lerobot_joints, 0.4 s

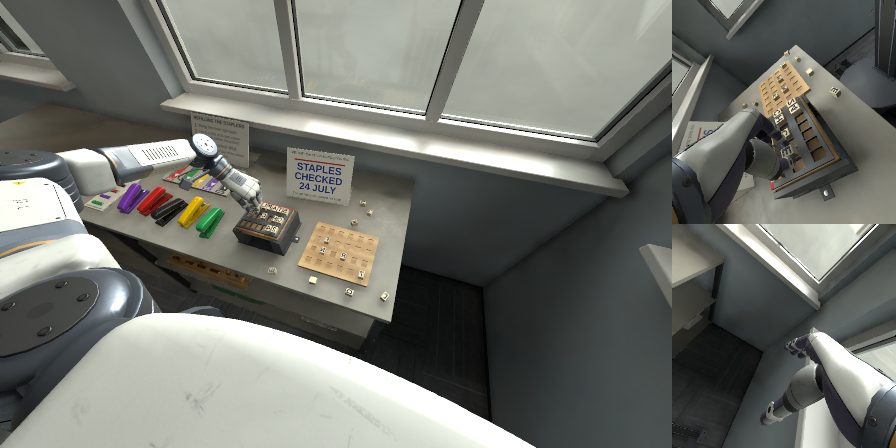R joints 16 141 -51 130 -39 8 158, 346 -471 304, 0 0 -100, 100 0 0, 96, tips 15 -12 123, 21 106 124, 4 106 125, -13 107 122, -28 104 102. L joints 73 75 -98 75 133 -68 -102, 460 462 114, 1 0 -100, -9 100 0, 4, tips 15 -33 124, 16 -59 126, 6 -44 66, -10 -41 59, -22 -41 53. Torso joints 752. Base. Head 22 53. Camera 119 28 675, 56 23 -80, 38 -93 0
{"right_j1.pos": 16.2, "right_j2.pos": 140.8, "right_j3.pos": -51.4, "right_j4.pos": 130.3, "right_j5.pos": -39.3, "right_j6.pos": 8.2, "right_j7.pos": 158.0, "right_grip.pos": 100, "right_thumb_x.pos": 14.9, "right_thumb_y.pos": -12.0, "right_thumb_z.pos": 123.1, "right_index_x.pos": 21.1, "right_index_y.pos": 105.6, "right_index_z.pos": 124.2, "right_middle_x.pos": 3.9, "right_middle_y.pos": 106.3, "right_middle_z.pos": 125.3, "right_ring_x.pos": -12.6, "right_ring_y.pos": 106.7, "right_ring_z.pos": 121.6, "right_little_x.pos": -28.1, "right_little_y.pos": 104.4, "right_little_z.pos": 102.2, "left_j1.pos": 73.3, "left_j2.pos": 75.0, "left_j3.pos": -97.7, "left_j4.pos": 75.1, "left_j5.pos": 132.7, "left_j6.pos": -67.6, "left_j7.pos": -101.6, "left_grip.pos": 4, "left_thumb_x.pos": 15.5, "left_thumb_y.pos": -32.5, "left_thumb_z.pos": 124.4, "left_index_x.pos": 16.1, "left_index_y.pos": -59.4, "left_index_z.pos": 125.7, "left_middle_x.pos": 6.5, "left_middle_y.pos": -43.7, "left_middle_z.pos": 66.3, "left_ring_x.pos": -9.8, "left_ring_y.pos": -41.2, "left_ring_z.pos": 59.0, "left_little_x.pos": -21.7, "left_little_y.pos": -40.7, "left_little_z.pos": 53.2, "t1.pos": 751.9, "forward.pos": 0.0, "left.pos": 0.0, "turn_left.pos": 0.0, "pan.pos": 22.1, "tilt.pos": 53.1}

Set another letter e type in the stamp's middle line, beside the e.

{"right_j1.pos": 16.2, "right_j2.pos": 140.8, "right_j3.pos": -51.4, "right_j4.pos": 130.3, "right_j5.pos": -39.3, "right_j6.pos": 8.2, "right_j7.pos": 158.1, "right_grip.pos": 100, "right_thumb_x.pos": 14.9, "right_thumb_y.pos": -12.0, "right_thumb_z.pos": 123.1, "right_index_x.pos": 21.1, "right_index_y.pos": 105.6, "right_index_z.pos": 124.3, "right_middle_x.pos": 3.9, "right_middle_y.pos": 106.3, "right_middle_z.pos": 125.3, "right_ring_x.pos": -12.6, "right_ring_y.pos": 106.7, "right_ring_z.pos": 121.6, "right_little_x.pos": -28.1, "right_little_y.pos": 104.3, "right_little_z.pos": 102.2, "left_j1.pos": 72.1, "left_j2.pos": 74.4, "left_j3.pos": -97.7, "left_j4.pos": 74.2, "left_j5.pos": 133.1, "left_j6.pos": -66.9, "left_j7.pos": -102.5, "left_grip.pos": 0, "left_thumb_x.pos": 16.3, "left_thumb_y.pos": -39.1, "left_thumb_z.pos": 122.7, "left_index_x.pos": 16.8, "left_index_y.pos": -53.7, "left_index_z.pos": 124.2, "left_middle_x.pos": 6.4, "left_middle_y.pos": -43.7, "left_middle_z.pos": 66.1, "left_ring_x.pos": -9.9, "left_ring_y.pos": -41.3, "left_ring_z.pos": 59.0, "left_little_x.pos": -21.5, "left_little_y.pos": -40.7, "left_little_z.pos": 53.1, "t1.pos": 751.9, "forward.pos": 0.0, "left.pos": -0.1, "turn_left.pos": 0.0, "pan.pos": 22.1, "tilt.pos": 53.1}
